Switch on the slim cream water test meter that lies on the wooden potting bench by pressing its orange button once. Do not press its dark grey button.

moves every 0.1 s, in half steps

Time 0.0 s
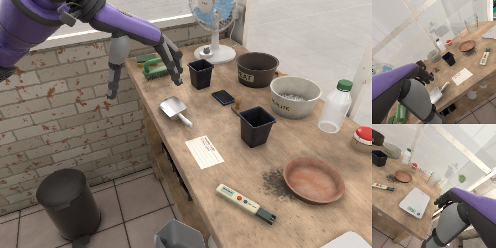C539 R543596258500600500592500538168t526482716i537682718m507683719r478684713l451681680e518558128 L465598420499600500408500462168t526519716i537317718m507317719r478316713l451319680e334588441

R498498499 L496498499
R498498499 Lt512493502i501494498m500498500
Lt564454501i503474488m500484498r499493498l499499499
L498498499t600402476i507449470m500460492r498479493l495492495
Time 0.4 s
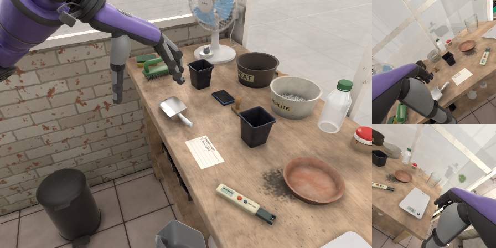C539 R543596258500600500592500538168t526482716i537682718m507683719r478684713l451681680e518558128 L465598420499600500408500461162t572492720i539302712m507306718r478311712l451321681e334587441

Lt584360441i508443458m501441479r494449475l489482487
Lt514354419i506462468m501439465r493450471l482468473
Lt466398439i503482482m501467477r494460470l484472474
Lt467456474m500483485r497484486l490484483
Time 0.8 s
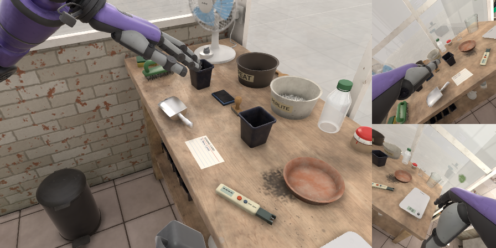C539 R543596258500600500592500538168t526482716i537682718m507683719r478684713l451681680e518558128 L465598420500600500408500461052t609326634i546256679m508240686r470252677l433291657e334588441

Lt485491497i499497497m500496497r499495495
Lt498515512i488539530m498533521r501520517l499501500
Lt488538521i483599548m499628531r504592536l504539522
Lt470561518i487641536m502674471r510658495l518609512
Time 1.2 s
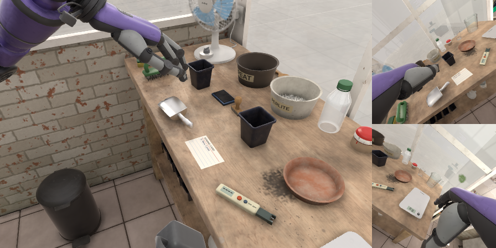C539 R543596258500600500592500538168t526482716i537682718m507683719r478684713l451681680e518558128 L465598420499600500408499462018t598339648i533300710m506291714r471286701l433301667e335588441

Lt449574499i497614509m505633420r511645425l527632460
Lt453559488i503561494m504553423r508576413l520588426
Lt471535491i501517496l513526439
Lt488510491i501507498m500501491r501502488l504501476
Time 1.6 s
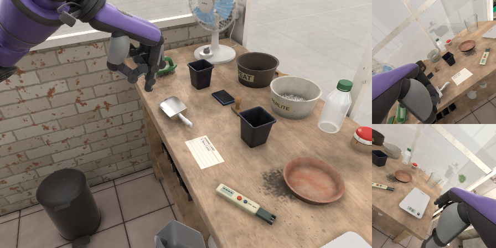C539 R543596258500600500592500538168t526482716i537682718m507683719r478684713l451681680e518558128 L465598420499600501408499462000t542420646i529410720m511424632r483431623l460433609e335587441

Lt496503496i500505499r500499492l501499493
L506498490t498501497i501505499
L517498474499502497500t497502497i500503499
L535498454500504496500
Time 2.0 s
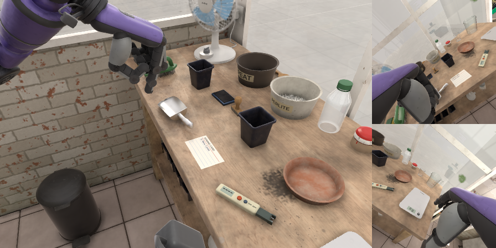C539 R543596258500600500592500538168t526482716i537682718m507683719r478684713l451681680e518558128 L468598417500600500407500462000t539422641i530416718m511424630r483430616l461432605e337588441

L552500434500504496500t497501499
L562500424500504494500t498500500
L567502417500506494500t499500500
L568502415498506493500
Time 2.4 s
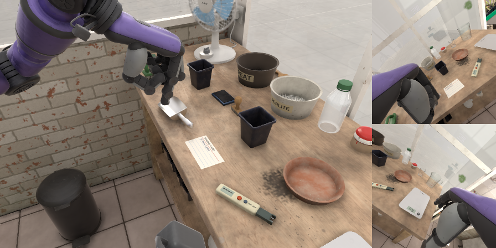C539 R543596258500600500592500538168t526482716i537682718m507683719r478684713l451681680e518558128 L482599401503600499406503465000t537423641i530416718m511424630r483430616l461432605e354593437

L568504415497506490500
L567508417497506490500
L567510417497506490500
L567512417497506490500
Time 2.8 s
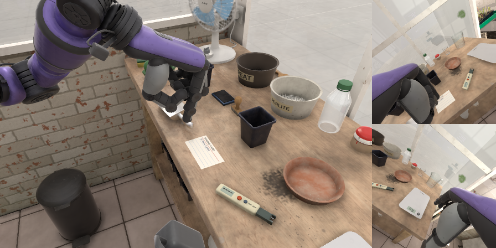C539 R543596258500600500592500538168t526482716i537682718m507683719r478684713l451681680e518558128 L497601383508600498405506469000t537423641i530416718m511424630r483430616l461432605e372598430

L567516417497506490500
L565520416498506488500
L565526418498506488500
L563534422498506488500e547534456
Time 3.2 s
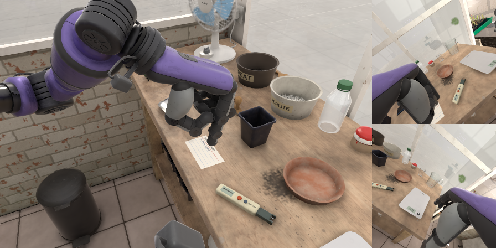C539 R543596258500600500592500538168t526482716i537682718m507683719r478684713l451681680e518558128 L512606366512599496404510473000t537423641i530416718m511424630r483430616l461432605e386603421

L562542424497506490500
L555552431497506490500
L544562442496504488500
L529564460496504488500
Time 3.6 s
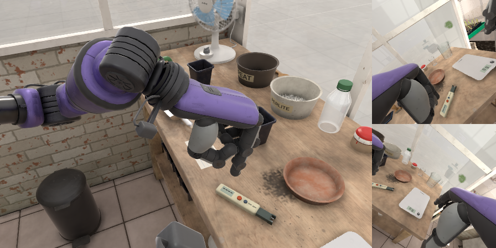C539 R543597258500600500592500538168t526482716i537682718m507683719r478684713l451681680e518558128 L524618352516599495404514476000t537423641i530416718m511424630r483430616l461432605e394609412

L515560478
L506544491497502492500
L499528497
L497512501
